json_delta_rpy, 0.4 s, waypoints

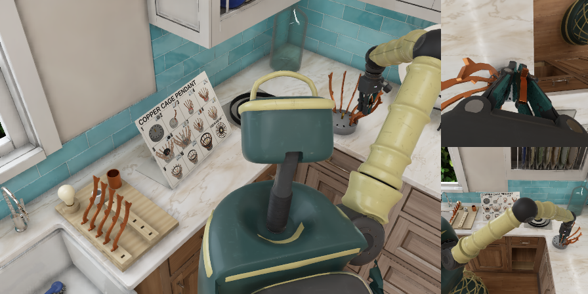R 716 -659 166, -5 -1 -100, -21 98 0, 5. Base. Camera -445 258 1143, 72 -19 -66, -24 -97 1

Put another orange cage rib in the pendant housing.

{"arm": {"position": {"x": 0.3, "y": 0.1, "z": -9.0}, "rotation": {"roll": 0.0, "pitch": 0.3, "yaw": 0.4}, "grip": 0.00}}
